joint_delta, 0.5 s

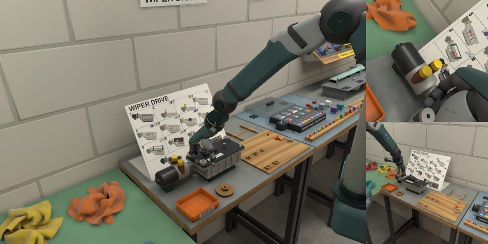R joints -87 45 92 19 0, 74 604 961, -1 -21 -98, 5 98 -21, 33, tips 15 13 125, 15 80 125, 7 43 74. Torso joints 721. Base. Camera -611 208 1472, 75 52 -41, 56 -83 -4

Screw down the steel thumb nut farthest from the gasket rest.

R529465570463501498t500499500i501495500m500500500 B500500500
